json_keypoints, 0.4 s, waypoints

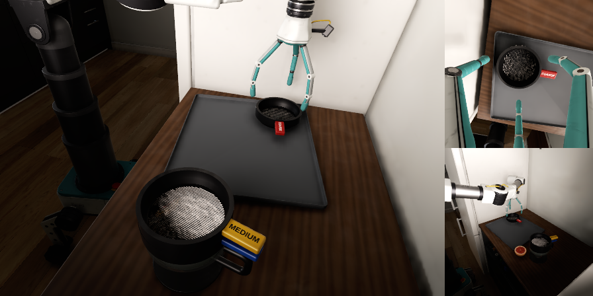R 677 -100 86, 0 0 -100, -38 -93 0, 147, tips 0 -80 199, 70 40 200, -69 40 200. Base. Camera 541 -793 440, -2 77 -63, 100 7 5
{"arm": {"points": [677.8, -100.4, 205.5, 708.8, -22.4, 85.7, 645.8, -177.3, 85.3], "thumb": [0.0, -79.9, 199.2], "index": [69.5, 40.0, 199.7], "middle": [-69.4, 39.8, 199.6]}, "base": [0.0, 0.0, 0.000]}

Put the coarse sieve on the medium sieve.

{"arm": {"points": [677.4, -100.1, 148.9, 709.1, -22.7, 29.0, 646.3, -177.6, 28.8], "thumb": [0.0, -79.3, 199.1], "index": [69.0, 40.3, 199.5], "middle": [-68.9, 39.9, 199.4]}, "base": [-0.1, 0.0, 0.000]}
